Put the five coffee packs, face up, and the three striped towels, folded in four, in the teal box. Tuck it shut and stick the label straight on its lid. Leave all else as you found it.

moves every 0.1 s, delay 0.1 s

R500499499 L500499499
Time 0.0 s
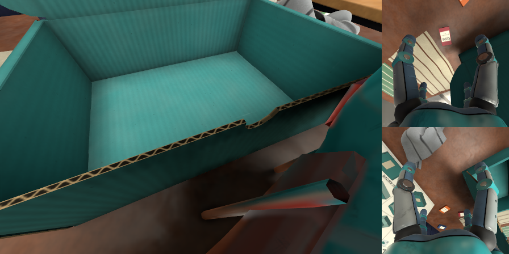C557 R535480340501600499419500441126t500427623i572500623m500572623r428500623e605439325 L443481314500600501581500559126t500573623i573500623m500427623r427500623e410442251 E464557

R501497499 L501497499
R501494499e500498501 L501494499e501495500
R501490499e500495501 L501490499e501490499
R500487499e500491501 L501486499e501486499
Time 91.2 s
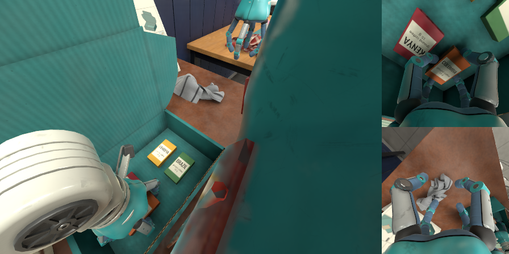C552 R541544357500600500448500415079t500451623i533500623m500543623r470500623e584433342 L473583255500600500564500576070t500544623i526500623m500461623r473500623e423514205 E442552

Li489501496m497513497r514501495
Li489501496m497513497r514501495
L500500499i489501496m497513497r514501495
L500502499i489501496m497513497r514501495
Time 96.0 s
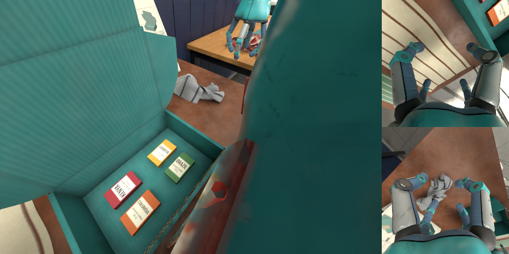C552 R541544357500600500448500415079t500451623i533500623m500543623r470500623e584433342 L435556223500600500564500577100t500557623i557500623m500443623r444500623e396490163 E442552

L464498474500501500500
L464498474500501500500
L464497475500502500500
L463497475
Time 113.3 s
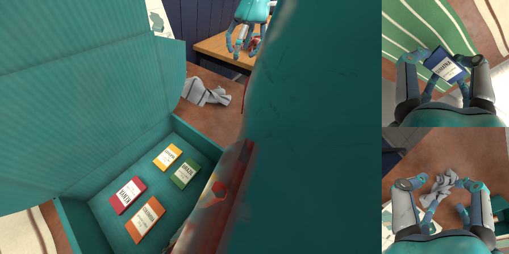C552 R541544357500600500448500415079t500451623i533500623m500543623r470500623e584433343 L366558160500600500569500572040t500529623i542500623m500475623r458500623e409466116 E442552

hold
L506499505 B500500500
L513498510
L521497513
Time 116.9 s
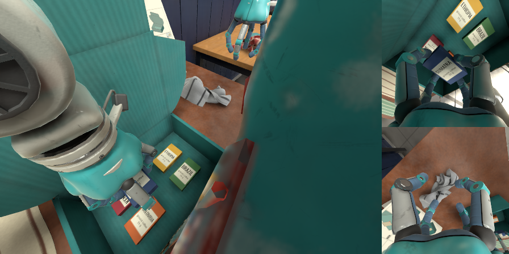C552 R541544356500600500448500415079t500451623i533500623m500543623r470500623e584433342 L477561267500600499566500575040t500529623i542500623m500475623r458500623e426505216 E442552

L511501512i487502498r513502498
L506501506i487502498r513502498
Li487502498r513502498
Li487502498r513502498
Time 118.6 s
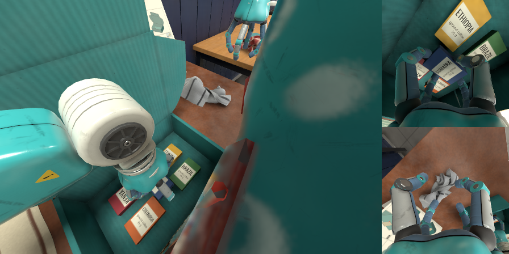C552 R541544356500600500448500415079t500451623i533500623m500543623r470500623e584433343 L480580270500600500566500575040t500529623i542500623m500475623r458500623e433512216 E442552

Li487502498r513502498
L500500500i487502498r513502498
L500502500i487502498r513502498
L501504499i487502498r513502498
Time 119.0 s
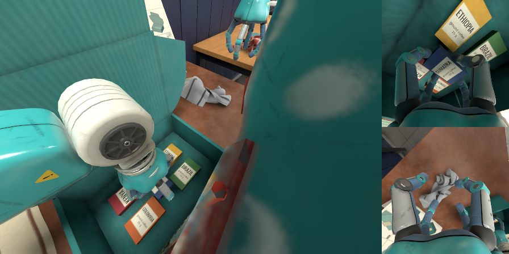C552 R541544356500600500448500415079t500451623i533500623m500543623r470500623e584433343 L480581270500600500566500575040t500529623i542500623m500475623r458500623e433512216 E442552

L501504499i487502498r513502498
L500504500i487502498r513502498
L500504500i487502498r513502498
L500503500i487502498r513502498
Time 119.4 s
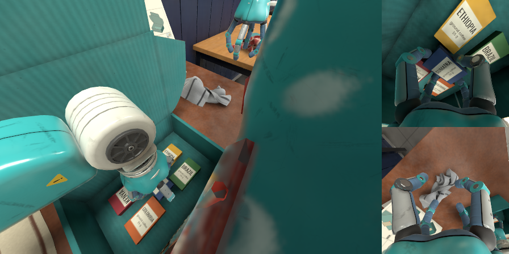C552 R541544356500600500448500415079t500451623i533500623m500543623r470500623e584433343 L480583270500600500566500575040t500529623i542500623m500475623r458500623e434513216 E442552

L500503500i487502498r513502498
L501503500i487502498r513502498
L501504499i487502498r513502498
L500504499i487502498r513502498
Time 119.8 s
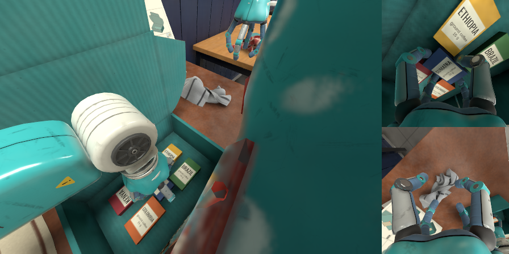C552 R541544356500600500448500415079t500451623i533500623m500543623r470500623e584433343 L480585270500600500566500575040t500529623i542500623m500475623r458500623e434514216 E442552

L500503500i487502498r513502498
L500499500i487502498r513502498
Li487502498r513502498
Li487502498r513502498
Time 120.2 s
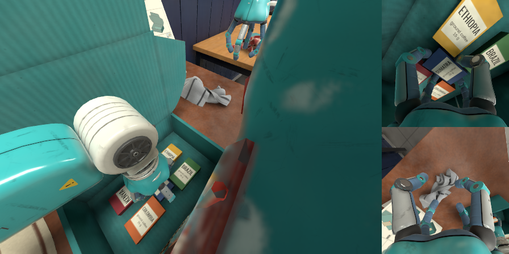C552 R541544356500600500448500415079t500451623i533500623m500543623r470500623e584433343 L479585270500600500566500575040t500529623i542500623m500475623r458500623e434514215 E442552

Li487502498r513502498
Li487502498r513502498
Li487502498r513502498
Lt500502500i501500500m500500499r499500500
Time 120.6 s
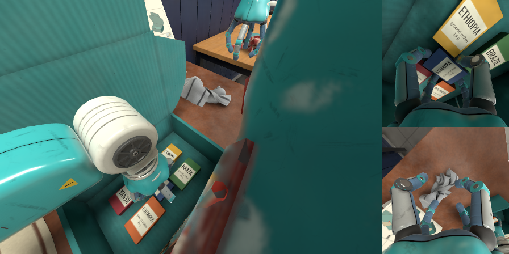C552 R541544356500600500448500415079t500451623i533500623m500543623r470500623e584433343 L479585270500600500566500575040t500529623i542500623m500475623r458500623e434514216 E442552

Lt500506500i506500500m500498499r494500500
Lm500498499
Lt500505500i506500500m500497500r495500500
Lt500501500m500496501r499500500
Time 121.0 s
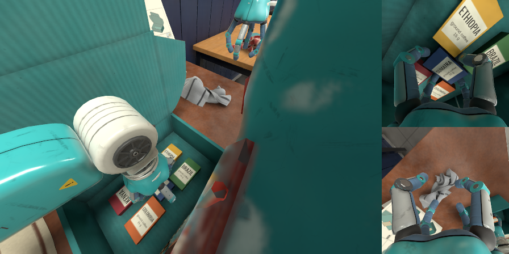C552 R541544356500600500448500415079t500451623i533500623m500543623r470500623e584433343 L479585270500600500566500575048t500535623i546500623m500473622r453500623e434514216 E442552

Li502500500r502500500
Lt500499500i498500500
Lt500499500i496500500
Li495500500
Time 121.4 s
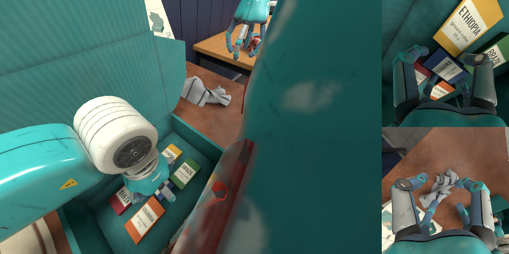C552 R541544356500600500448500415079t500451623i533500623m500543623r470500623e584433343 L479585270500600500566500575051t500534623i547500623m500470623r454500623e434514216 E442552

Li495500500
Li496500500
hold
Li499500501
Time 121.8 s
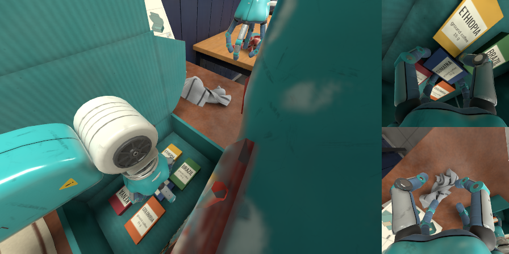C552 R541544356500600500448500415079t500451623i533500623m500543623r470500623e584433343 L479585270500600500566500575051t500534623i543500623m500470623r455500623e434514216 E442552

Li501500501
Li502500501
L501496500i503500500
L501490499i504500500
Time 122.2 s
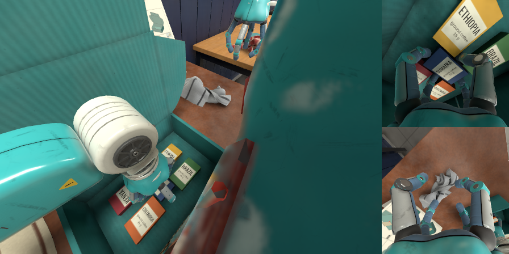C552 R541544356500600500448500415079t500451623i533500623m500543623r470500623e584433343 L480585270500600500566500575051t500534623i544500624m500470623r455500623e434514216 E442552

L501481499
L500473499i501500499r499500500
L500466499
L499461498
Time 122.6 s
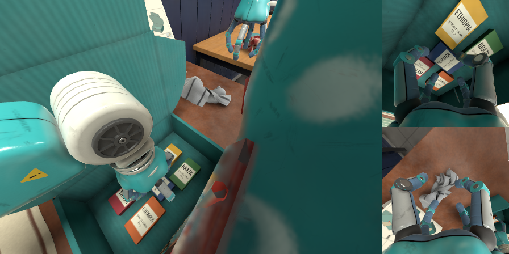C552 R541544356500600500448500415079t500451623i533500623m500543623r470500623e584433343 L480574269500600500566500575051t500534623i546500623m500470623r454500623e431509217 E442552

L497459494t500501500
L491462488
L485469482i500500501
L478479474e475495478
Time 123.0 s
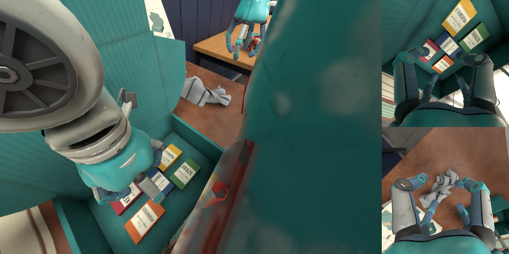C552 R541544356500600500448500415079t500451623i533500623m500543623r470500623e584433343 L476558264500600500566500575052t500535623i546500623m500470623r454500623e422503215 E442552

L473488469e473499470
L472493467
L472494467
L472494467
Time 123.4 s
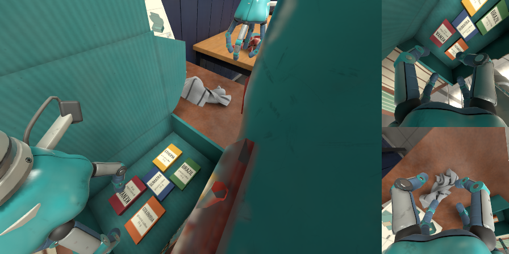C552 R541544356500600500448500415079t500451623i533500623m500543623r470500623e584433343 L463554250500600500566500575052t500535623i546500623m500470623r454500623e410501200 E442552

L473493467
L473492468
L472491469
L471490470
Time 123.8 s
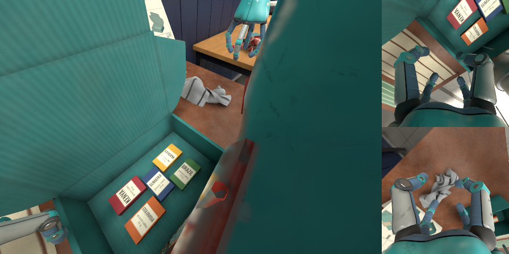C552 R541544356500600500448500415079t500451623i533500623m500543623r470500623e584433343 L451551236500600500566500575052t500535623i546500624m500470623r454500623e401497183 E442552

L469489471
L468489473
L467489475
L466489475
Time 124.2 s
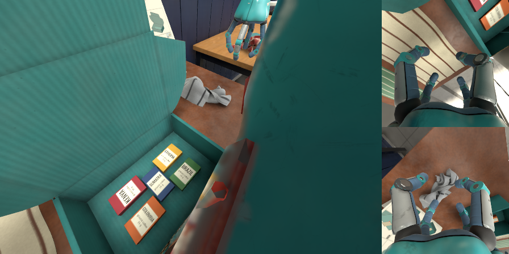C552 R541544356500600500448500415079t500451623i533500623m500543623r470500623e584433343 L436547224500600500566500575052t500535623i546500624m500470623r454500623e396489164 E442552

L465489477
L465489478
L466489480500500499500
L470490482
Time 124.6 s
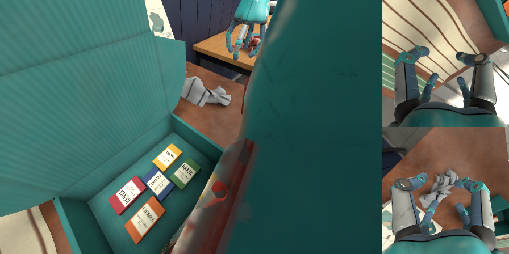C552 R541544356500600500448500415079t500451623i533500623m500543623r470500623e584433343 L421542215500600500566500575052t500535623i546500624m500470623r454500623e396479147 E442552

L475491486
L482493490
L488495493
hold
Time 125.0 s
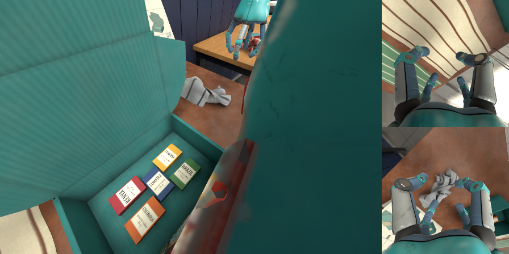C552 R541544356500600500448500415079t500451623i533500623m500543623r470500623e584433343 L412540210501600500566500575052t500535623i546500624m500470623r454500623e397474139 E442552

hold
hold
hold
hold
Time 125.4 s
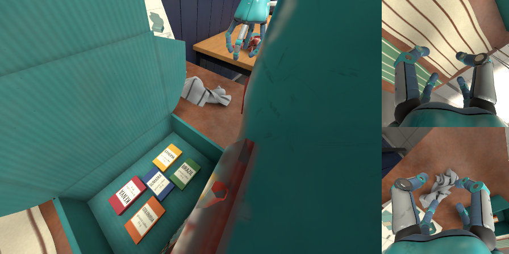C552 R541544356500600500448500415079t500451623i533500623m500543623r470500623e584433343 L412540210501600500566500575052t500535623i546500624m500470623r454500623e397474139 E442552

Lt500504502i505500500m500496502r494500501
Lt500514504i520500499m500483504r479500500
Lt500525503i533500496m500471503r470500497
Lt500531499i540500487m500468499r462500488
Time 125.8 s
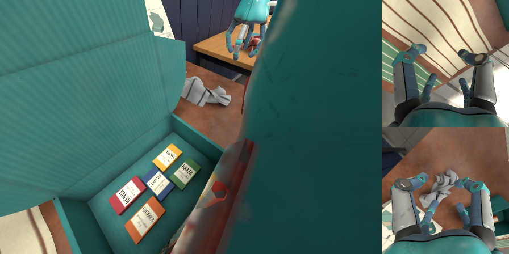C552 R541544356500600500448500415079t500451623i533500623m500543623r470500623e584433343 L412540210500600500566500575081t500549627i564500624m500455627r436500624e397474139 E442552

Lt500523497i527500488m500473496
Lm500483496r482500490
Lt500505498i507500496r490500493
Lr494500495
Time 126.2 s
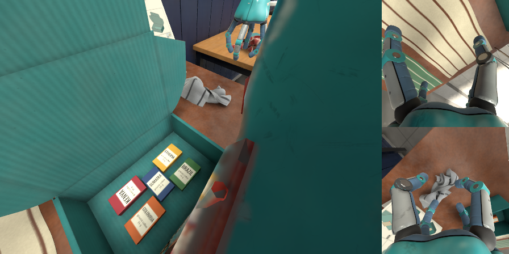C552 R541544356500600500448500415079t500451623i533500623m500543623r470500623e584433343 L412540210500600500566500575126t500572624i592500612m500429624r406500611e397474139 E442552

Rm500501500 Li504500497
Rt500497501i507500502m500503501r493500502 Lr498500498
Rt500491502i525500502m500512503r478500504 Li502500498r498500498
Rt500484502i543500497m500520502r454500497 Li503500497
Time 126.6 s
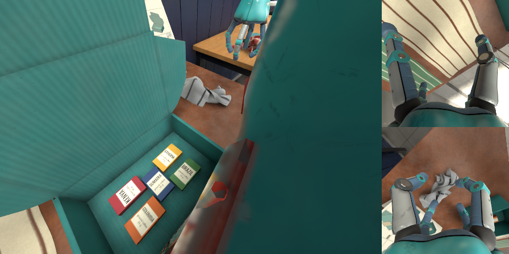C552 R541544356500600500448500415087t500447624i541500625m500547624r463500626e584433343 L412540210500600500566500575126t500573623i594500611m500428623r406500611e397474139 E442552

Rt500481499i549500489m500521500r448500488
Ri535500487m500518497
Ri517500491m500512498r480500489 Lr498500498
Ri510500493r489500493
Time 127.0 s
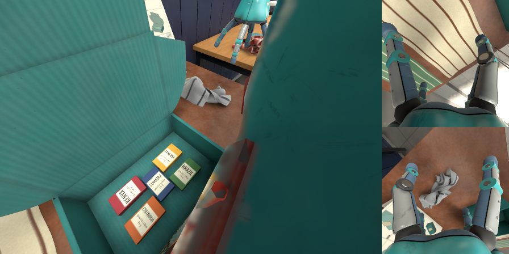C552 R541544356500600500448500415126t500428623i588500615m500570624r413500615e584433343 L412540210500600500566500575126t500573623i594500610m500428623r407500611e397474139 E442552

Rt500498500i509500493r493500495
Rt500499500r495500496 Lr498500498
Rr496500497 B494500500
B482500499
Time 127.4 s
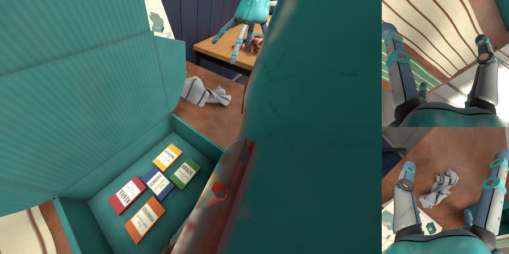C552 R541545356501600500448500415126t500427623i595500610m500573623r405500610e585433342 L412540210501600500566500575126t500573623i594500610m500428623r408500612e398474139 E442552

L503498498r498500498 B469500501
B458499506
Lr498500498 B449498507
B443498506
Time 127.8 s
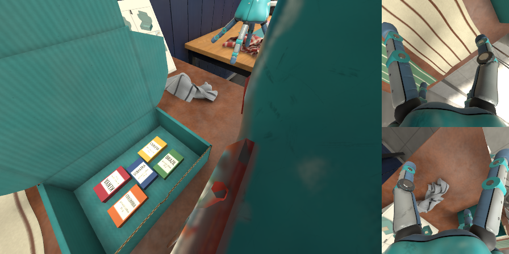C552 R541544356500600500448500415126t500427623i595500610m500573623r404500608e584433343 L412540210501600500566500575126t500573623i594500610m500428623r409500613e397474139 E442552

B442498505
B444498504
Lr496500497 B450498503
B460498502
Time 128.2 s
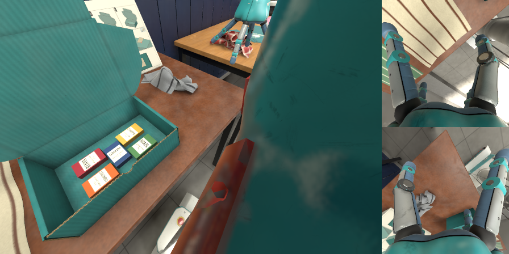C552 R541544357500600500448500415126t500427623i595500610m500573623r404500608e583434343 L411540210500600500566500575126t500573623i594500610m500428623r410500614e396474140 E442552

B472498501
Lr497500497 B486498500
Lr497500497
Lr497500497
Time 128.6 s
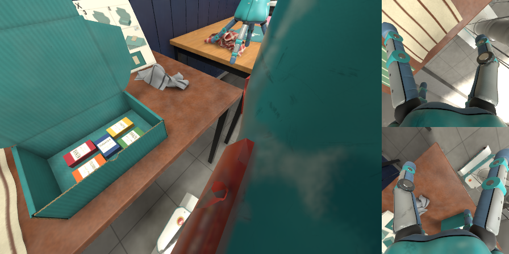C552 R541544356500600500448500415126t500427623i595500610m500573623r404500608e584433343 L412540210500600500566500575126t500573623i594500610m500428623r407500611e397474139 E442552

hold
hold
hold
hold
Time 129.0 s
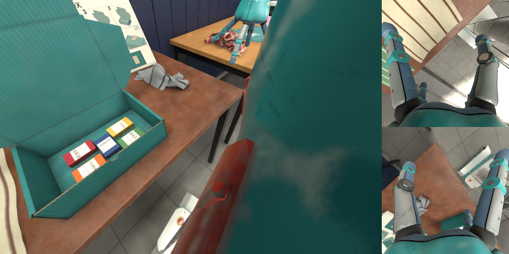C552 R541544357500600500448500415126t500427623i595500610m500573623r404500608e584433343 L412540210500600500566500575126t500573623i594500610m500428623r407500611e397474140 E442552

hold
hold
hold
R493499497500501500500t500507500m500493500 L502499501500498500500t500492500i502500498m500506500r497500497 B500500500
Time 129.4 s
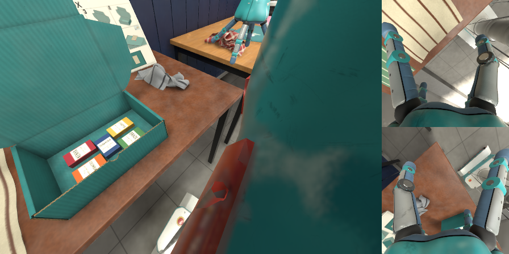C552 R541544356500600500448500415126t500427623i595500610m500573623r404500608e584433343 L412540210500600500566500575126t500573623i594500610m500428623r407500611e397474139 E442552

R485499494500503500500t500512500m500488500 L503500503500496500500t500487500m500512500
R477499491500504500500t500511499 L505501504500495500500t500488500m500511500
R471499488500505500500t500509499m500491499 L507502505500493500500t500491500m500510499
R466498484500506500500t500507500m500490499 L508502506500491500500t500493500m500511499
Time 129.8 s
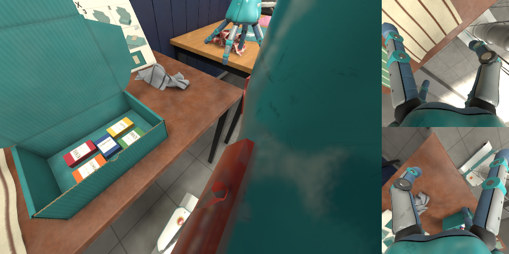C552 R531545353500600500443500418107t500440623i595500610m500560624r404500608e584441346 L414541211501600500560499580105t500559623i594500611m500441623r407500611e397476142 E442552

R462499482500507500500t500505500m500489499 L509503507500490501500t500495500m500511500
R461499479500508500500t500505500m500489500 L509503508500489501500t500495500m500512500
R462499478500508500500t500506500m500488500 L509503508500489500500t500494500m500512500
R463499476500508500500t500507500m500488500 L509503508500489500500t500493500m500512500
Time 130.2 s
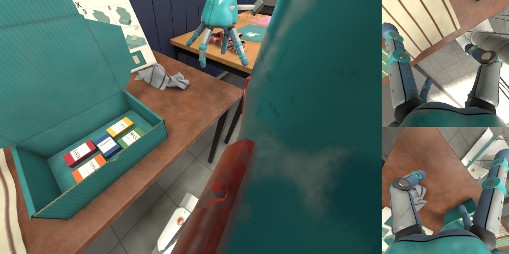C552 R514545344500600500433500425086t500448623i595500610m500547623r404500608e580462354 L417542215500600500546500589084t500552623i594500611m500454623r407500611e396479146 E442552

R464499474500509501500t500508500m500490500 L510503508500489500500t500492500m500505500
R465499472500509501500t500508500m500495500 L510502508500489500500t500492500m500505500
R467499470500509500500t500508500m500497500 L510502508500489500500t500492500
R469499468500509500500t500504500m500498500 L510503508500489500500t500499500
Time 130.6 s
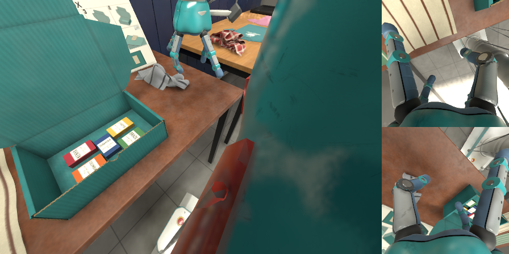C552 R498545332500600500424500435068t500457623i595500610m500538623r404500608e565482358 L422544219500600500530500595067t500542623i594500611m500462623r407500611e396483151 E442552

R471500467500509500500t500505500 L510503508500489500500t500496499i501500499m500509498r498500498
R473501465500510500500t500502500i501500499m500497500 L510503508500489501500t500499500i503500498m500501500r497500497
R473501464500510500500t500505499i499500500m500491498r501500501 L510503508500489501500t500495499i502500498m500505499r497500497
R474502464500510500500t500501500i501500499m500498500r501500500 L510503508500489500500t500497500i503500497m500497501r496500496
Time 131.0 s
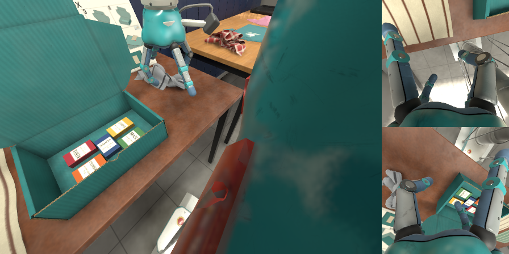C552 R485545317500600500415500447059t500462623i594500610m500534623r404500609e545496356 L426546222500600500513500599060t500539623i595500610m500466623r408500612e396488156 E442552

R476502463500510500500t500501500i503500497m500502500 L510503508500489500500
R478503462500510501500i502500498r499500499e457512487 L510503508500489500500
R480504461500510501500t500501500i503500497r498500498e458506487 L510503508500489500500
R481504460500511500500r498500498e457504484 L510502508500489500500
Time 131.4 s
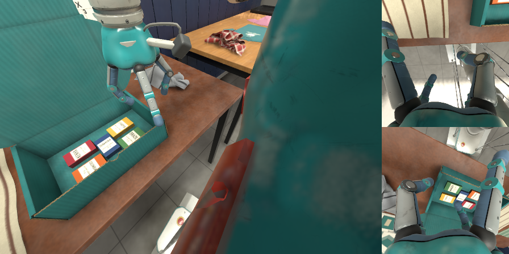C552 R474547300500600500408500461060t500463623i593500611m500536623r406500611e526502350 L430548226500600500496500600060t500537623i596500608m500464623r408500612e397492162 E442552

R482504460499511500500r497500497e459503482 L509502508500490500500
R486503464499509500500e466502483 L508502507500491500500
R490503470500507500500r497500497e471498485 L508502505500492500500
R493502477500506500500e479499488 L506501503500494501500
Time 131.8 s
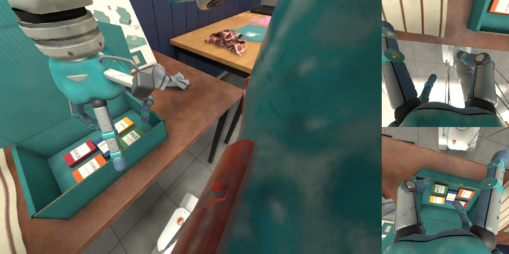C552 R468549284500600500403500474060t500463623i593500611m500536623r407500611e510503342 L434549229500600500482500598060t500537623i596500608m500464623r408500612e398495166 E442552

R495501483500504500500 L504500502500496500500
R498500491
L501499501
R501499500499500501500
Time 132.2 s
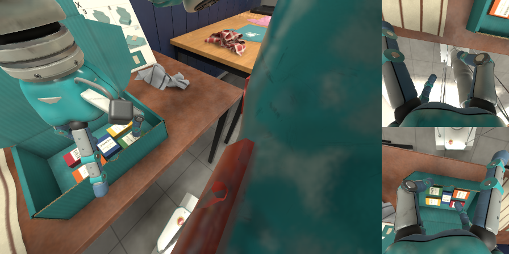C552 R466550279500600501402501478060t500463623i593500611m500536623r408500612e506503340 L435550230500600500478500598060t500537623i596500608m500464623r408500612e398496167 E442552

hold
R501498500500500500500
hold
hold
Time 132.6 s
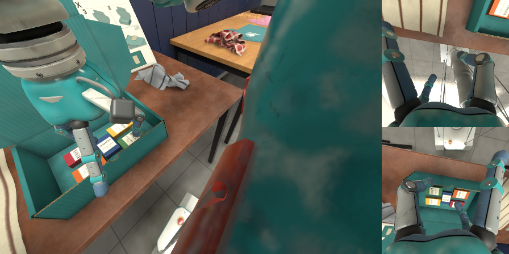C552 R466550280500600500402500478060t500463623i593500611m500536623r408500612e506503340 L435550230500600500478500598060t500537623i596500608m500464623r408500612e398496167 E442552

hold
L501499499
hold
L501499499
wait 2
B500500505
B500500518
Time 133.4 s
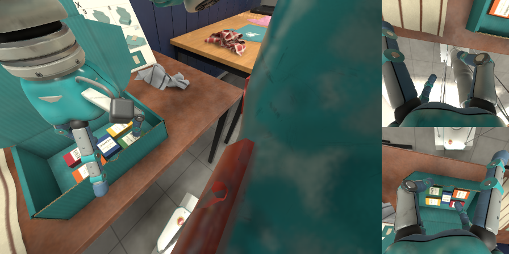C552 R466550280500600500402500478060t500463623i593500611m500536623r408500612e506503340 L435550230500600500478500598060t500537623i596500608m500464623r408500612e399496167 E442552

R500499499 L501499499 B500500537
B500501550
L500499499 B500503554
B500504550
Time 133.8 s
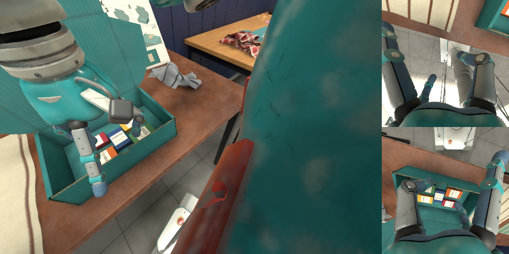C552 R466550280500600500402500478060t500463623i593500611m500536623r408500612e506504340 L435550230500600500478500598060t500537623i596500608m500464623r408500612e398496167 E442552

B500505538
B500507519
hold
B500509502
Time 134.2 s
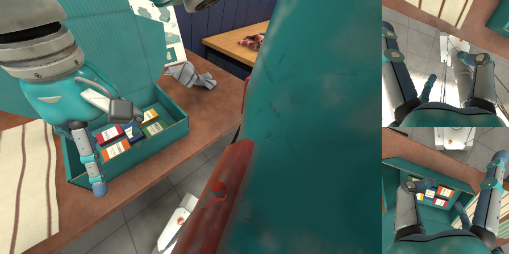C552 R466550279500600500402500478060t500463623i593500611m500536623r408500612e506503339 L435550230501600500478500598060t500537623i596500608m500464623r408500612e399496167 E442552

B500509504
B501509506
R501499500 B502509509
B502509510
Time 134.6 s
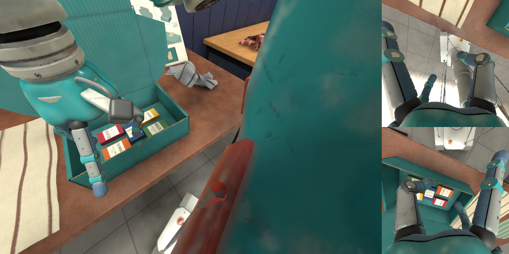C552 R466550279500600500402500478060t500463623i593500611m500536623r408500612e506503340 L435550230500600500478500598060t500537623i596500608m500464623r408500612e399496167 E442552

B502510511
B503510513
B503510514
L500499500 B503511513
